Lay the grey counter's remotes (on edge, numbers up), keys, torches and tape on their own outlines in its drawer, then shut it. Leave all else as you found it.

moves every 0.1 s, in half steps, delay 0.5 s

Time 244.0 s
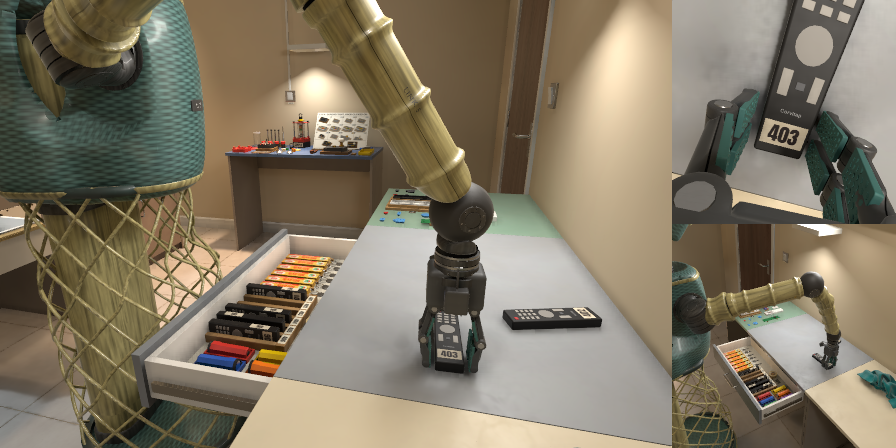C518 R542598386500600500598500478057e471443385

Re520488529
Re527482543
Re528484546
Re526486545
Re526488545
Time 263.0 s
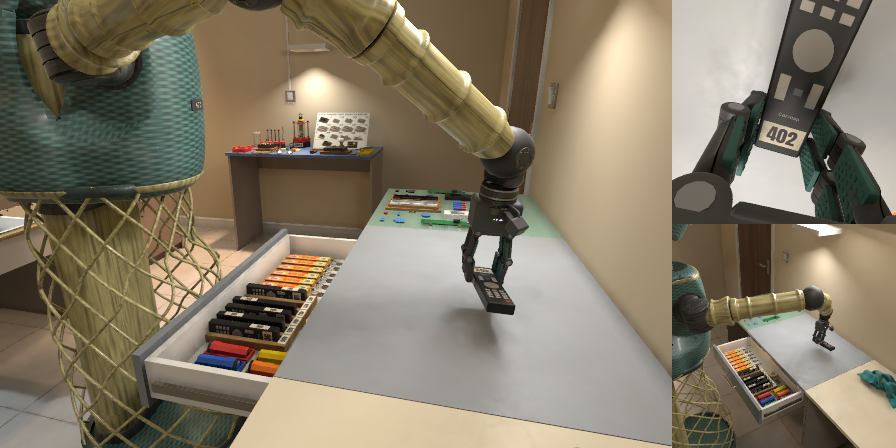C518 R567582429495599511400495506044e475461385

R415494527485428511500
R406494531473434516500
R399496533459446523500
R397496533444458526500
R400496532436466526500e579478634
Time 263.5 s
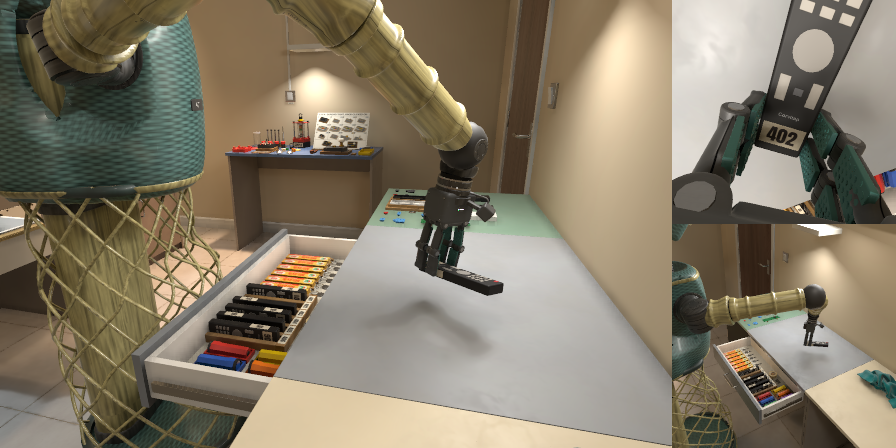C518 R546580436486599500420489441044e471456381

R404496531433472523500e579498644
R407498529434474517500e574514654
R409496530435474513500
R410498532436476511500
R410500532434478509500
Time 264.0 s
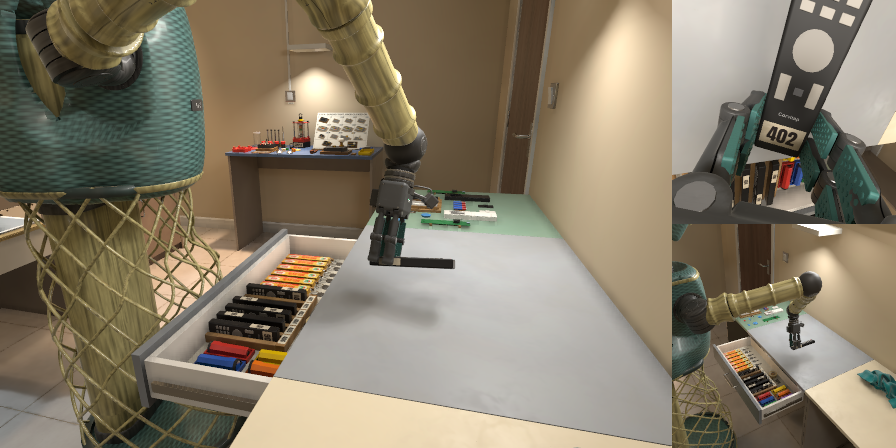C518 R518579444479588457470452417044e483444402

R419510530437480505500
R441540523448484504500
R464566514458490502500
R484576506473496502500e505598608
R495568503485498501500e498562604
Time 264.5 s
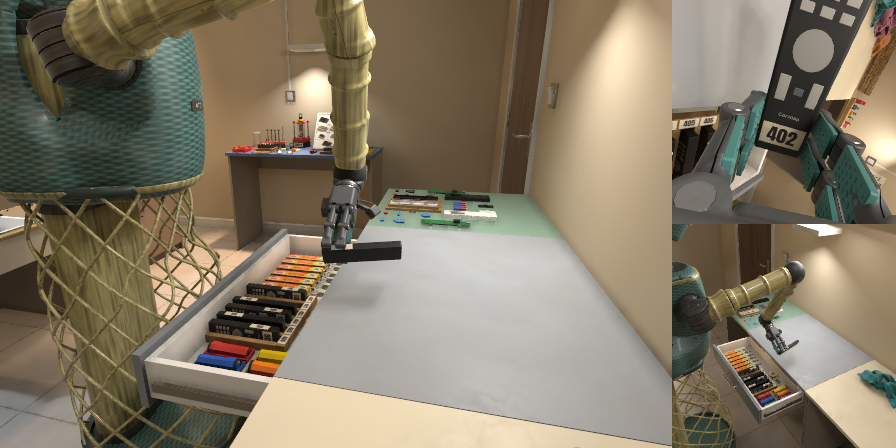C518 R495579450484550415493413451044e497448436

R499546504494498499500
R500528502
hold
hold
hold
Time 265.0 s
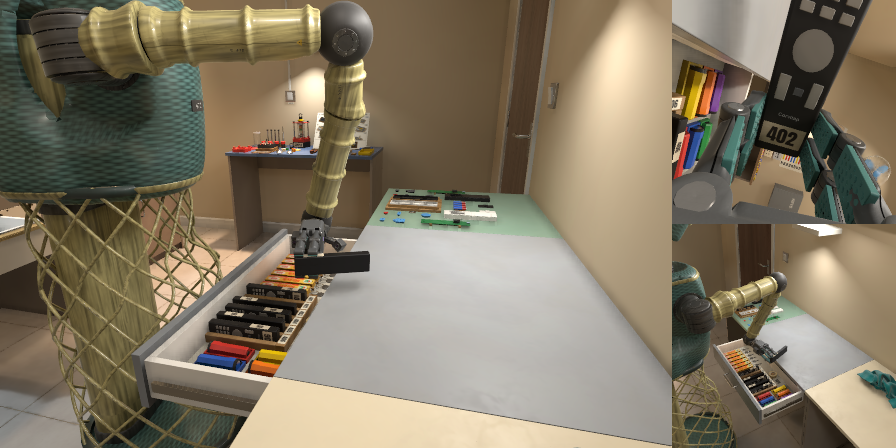C518 R482592455494507400501400493044e503477477

R500500502500500500522
R500500500
hold
hold
hold
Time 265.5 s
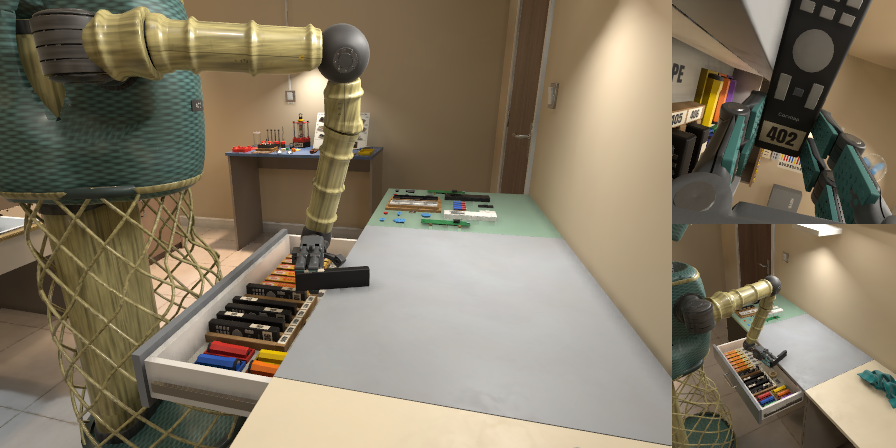C518 R482598455495505400500400495044e503481479

R497498505502494499500
R496498509508486500500
R495496513515480499500
R494494515523478499500
R495488511538486503500
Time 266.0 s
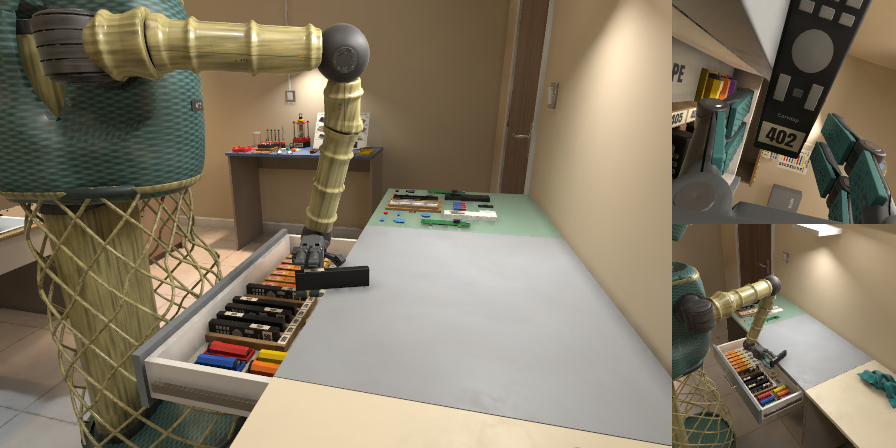C518 R482598455495505400500400494066e503481479

R497482503554494505500
R500480498565500505500
R503480495568500508500e480382360
R510482492570500509500e466368383
R519484490570500509500e454358411
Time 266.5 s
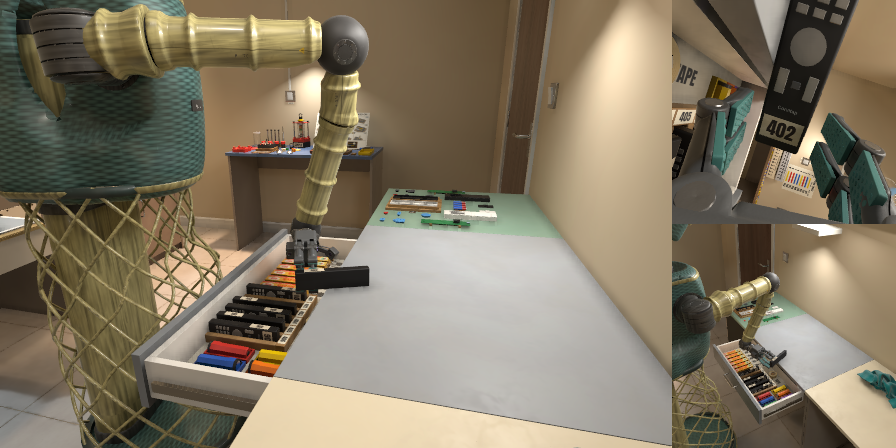C518 R481597457509516402501401484066e503475481

R529484489570502509500e442366414
R536488486570502509500e439386411
R537494482568500508500e438420389
R533500483564500507500e441464360
R527506484552500504500
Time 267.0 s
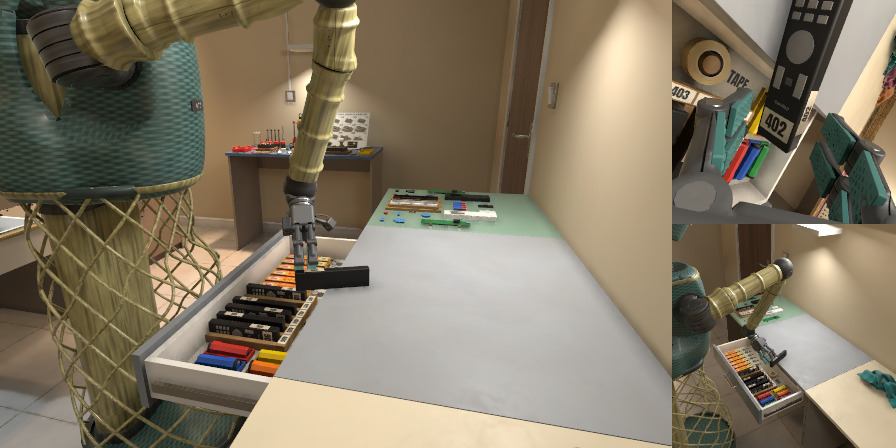C518 R481592457509568427508426433066e499445453

R520506486538500503500
R512504493524502504500
hold
R502500500502500500500
hold
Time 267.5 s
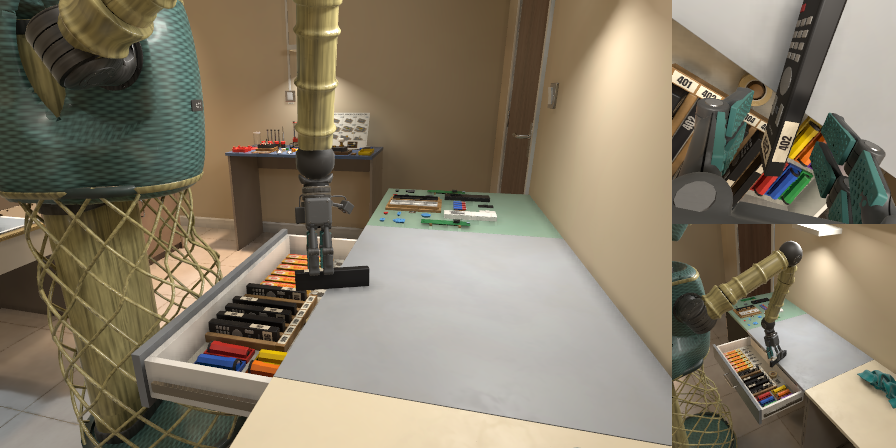C518 R490590454502598480511480403066e484421426

R500500500500500500460
R500500500500500500460
R500500502500500500460
R500500500500500500461
hold
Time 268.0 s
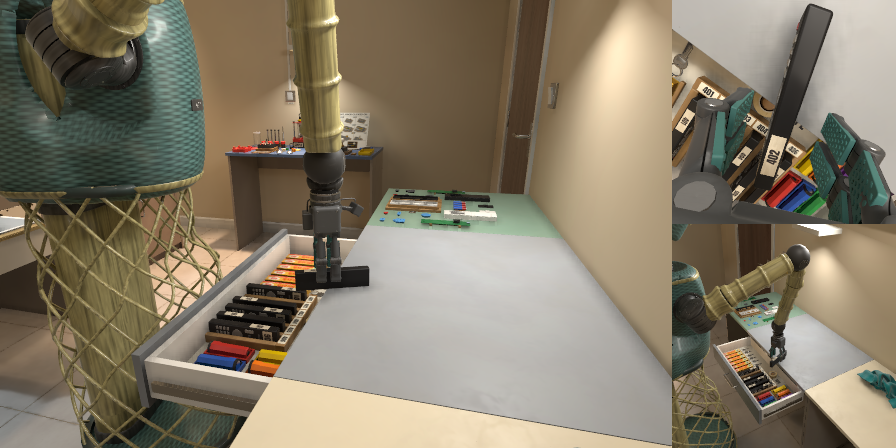C518 R493591453500600500511500401066e479421413

hold
hold
R495486505500502500500
R487468513500506500500
R468468531500514500500e485480494
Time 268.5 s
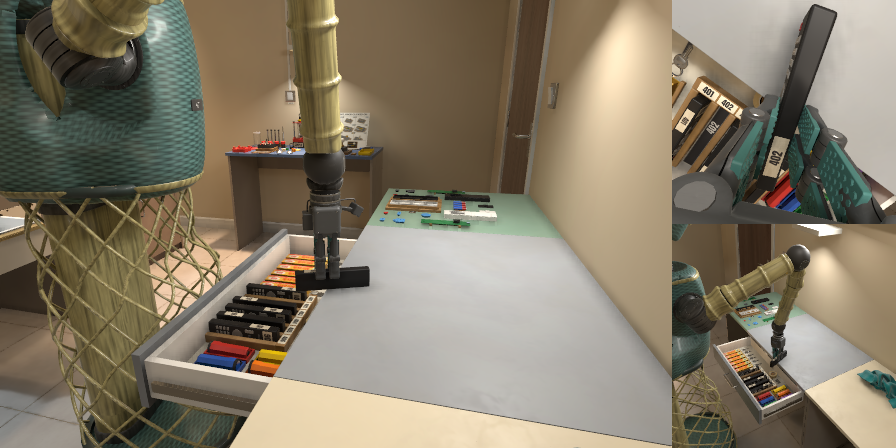C518 R493591452500600500511500401020e479421413

R443484556500526500500e497510485
R429500572500534498500e508540475
R424506576500536500500e515556471
R424518570502532500500e521574472
R423532562502526500500e528590478
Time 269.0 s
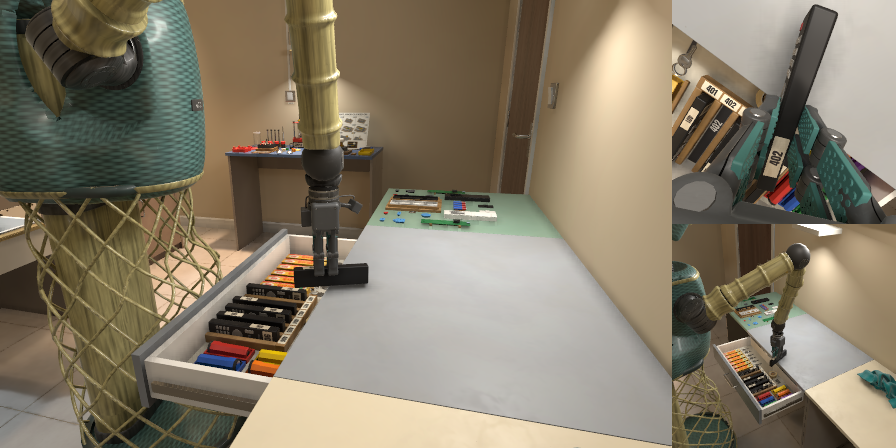C518 R492588453500600500509500400020e478418413

R432552545502516500500e529610480
R440570527
R449576515502502500500
R456570512
R465558510
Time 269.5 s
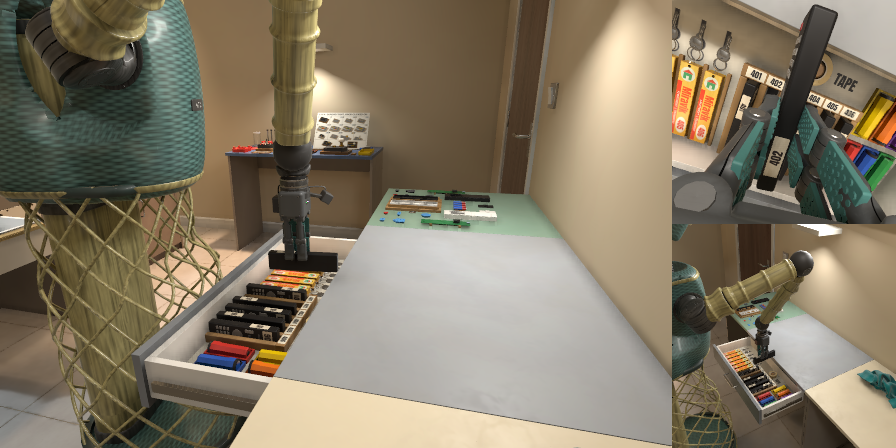C518 R473588471500600500481500402020e480429407

R473546508
R485530505
R493512502e499522496
hold
hold
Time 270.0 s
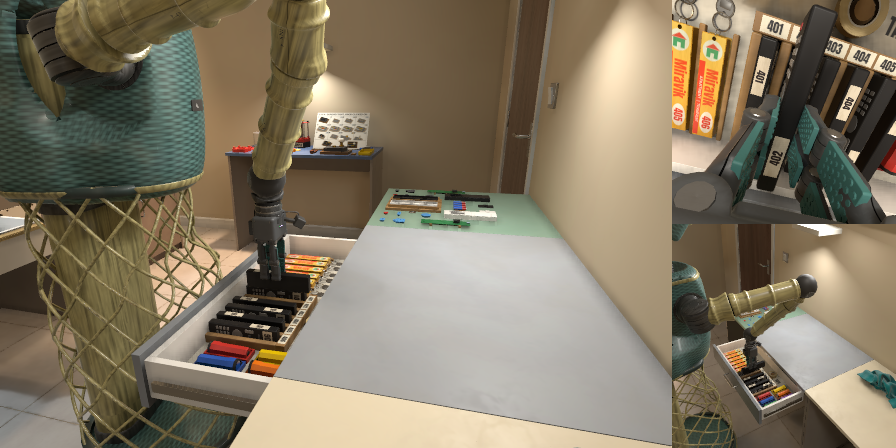C518 R458605478500600500474500404020e488457405

hold
R498500500
R494502501
R493506502
R496508501
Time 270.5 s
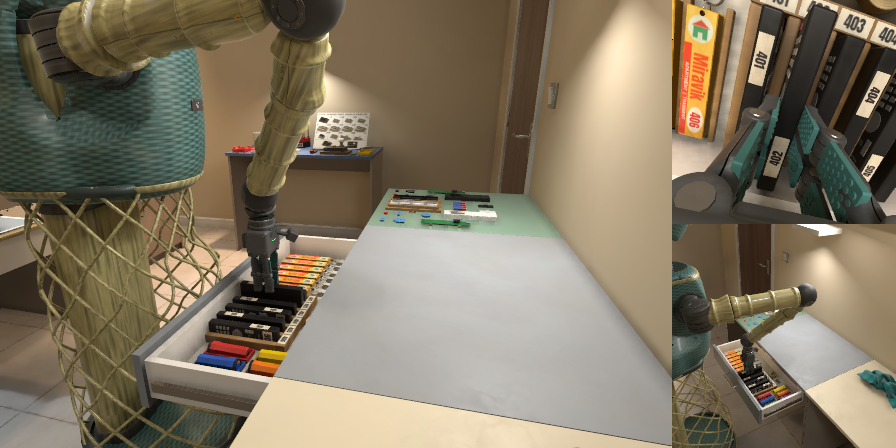C518 R454613480500600501474500404020e489468404

R498510500
R500510500
R500510502
R500510502
R500512500
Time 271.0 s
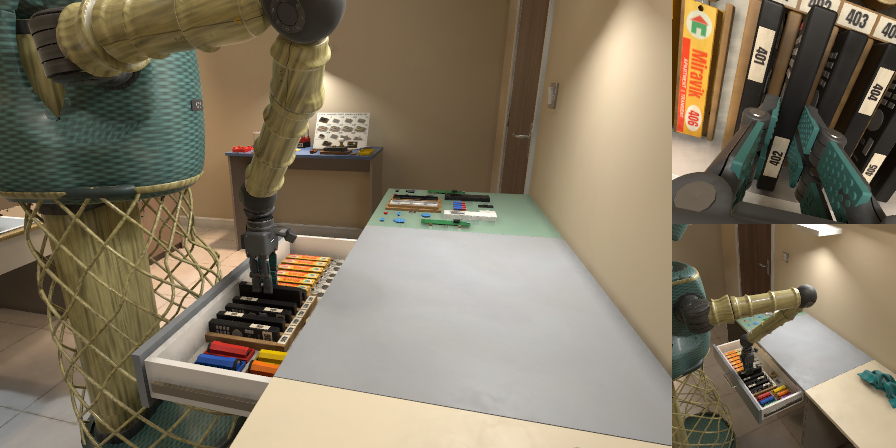C518 R453614480500600501474501404020e489469404

R500510500
R500510500
R500510500
R500508500
hold
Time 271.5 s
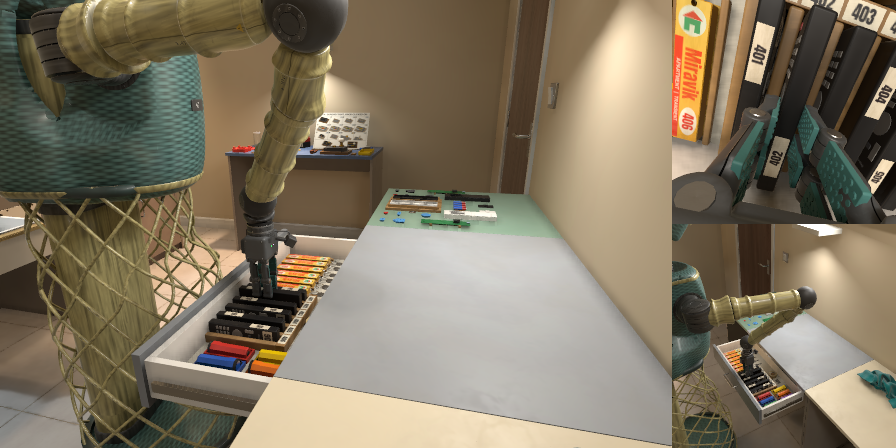C518 R453617480499600501474500404020e489472405

hold
R500500502500500500510
R500500502498500500504
R500494500
R500474500
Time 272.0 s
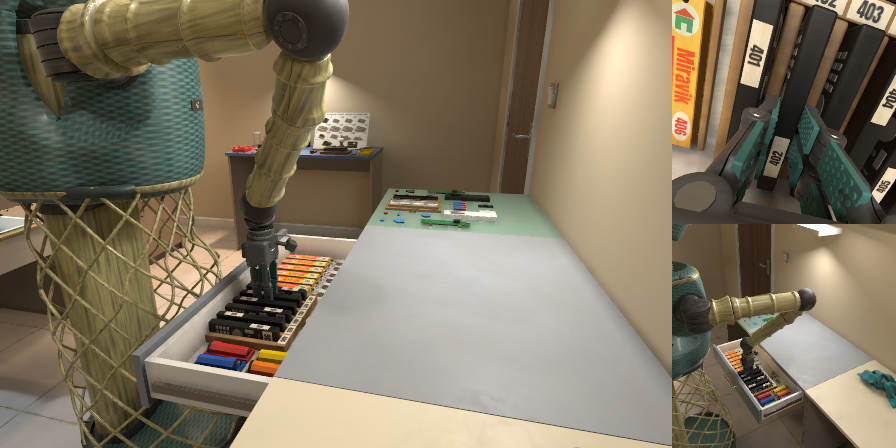C518 R453619480499600501474500403020e490474405

R502454509502506499500e489470485
R510444537503526495500
R518446564504546493500
R523454584502560490500
R525460592502568490500
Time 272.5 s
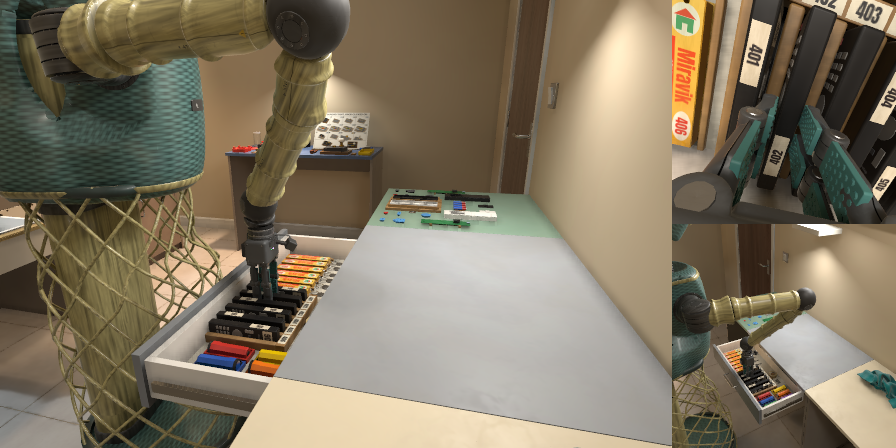C518 R453618480500600500474500404024e490474406

R515466590503568488500e517560531
R497472580501566488500e519570542
R471482563501566488500e517582551
R447492551498562489500e516590555
R427498540496560489500e512604562
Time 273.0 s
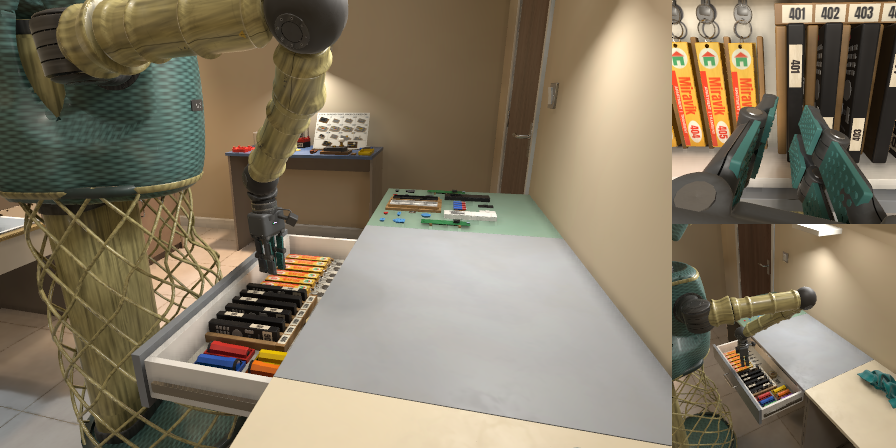C518 R457604494506600501441504420024e489472405

R416502533496560489500
R414504533496558491500
R415504529494558492500
R418508517493554494500
R426518499495546495500e474596533
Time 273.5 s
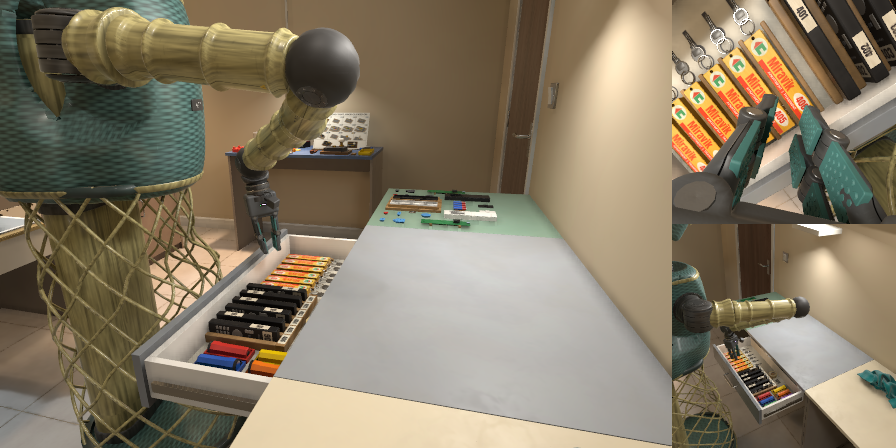C518 R450599512514599493406512468024e494491417

R450530469497528497500e472564489
R473538442e478524454
R485540433e480506438
R487536435
R488530446
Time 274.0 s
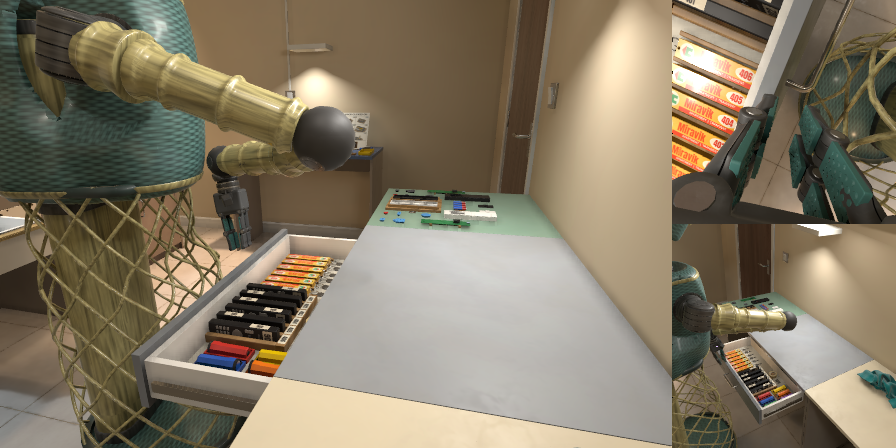C518 R428600518515597480403518518024e493520436

R491524459
R495514478
hold
hold
R500502500500500500503
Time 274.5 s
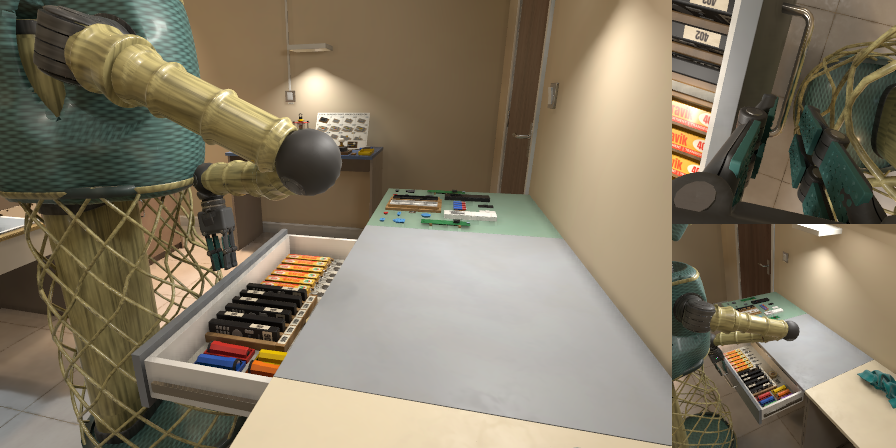C518 R421610503514597478405520526024e487529426

R503514497
R504528493
R504532493
R504530493
R505526495
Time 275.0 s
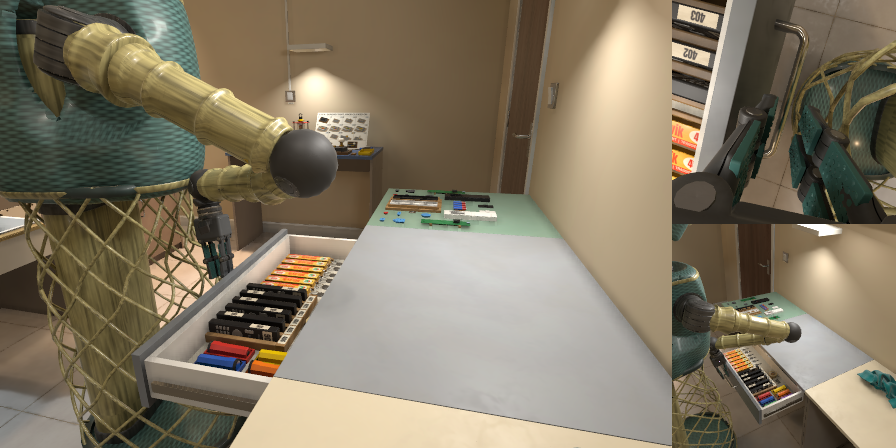C518 R420613499514597478405519526024e485529421

R503522495
R501514496
hold
hold
hold
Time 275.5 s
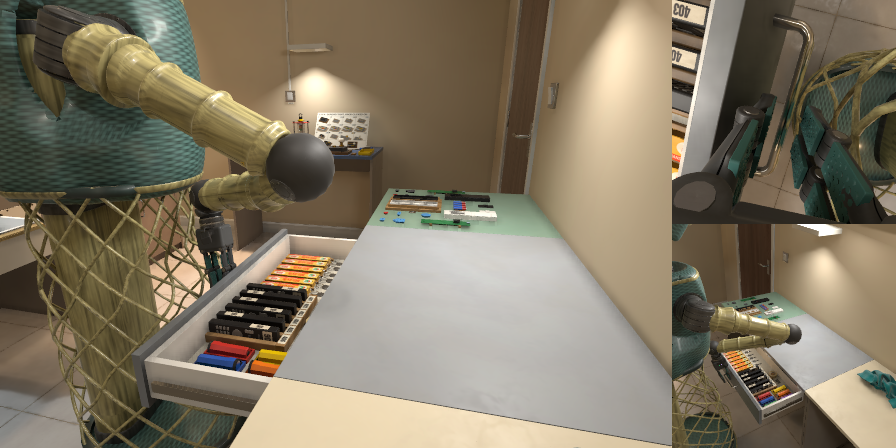C518 R421620497514597478405520526027e484530419

R501500502500500500480
hold
R500498500
hold
R507498498
R522498493499502498497
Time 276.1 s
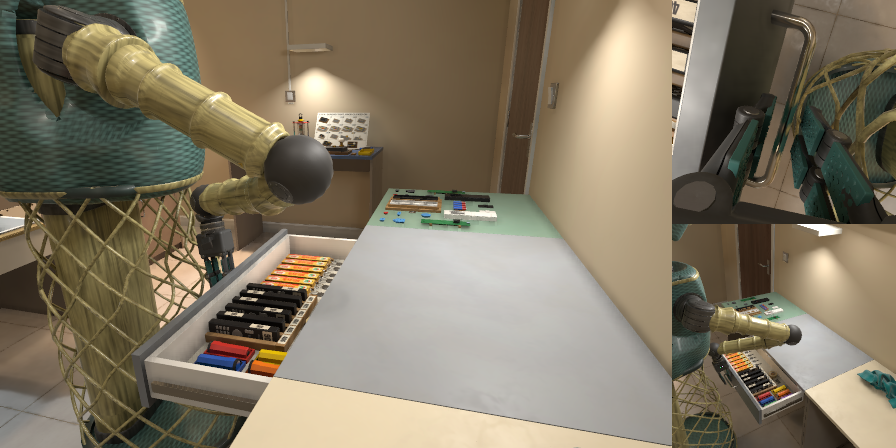C518 R421622497514597478405519526027e483531418

R544498488498502493500
R561498484498502491500e504468476
R575498479496502489500e503462472
R582498476497502487500
R586498475495502486500
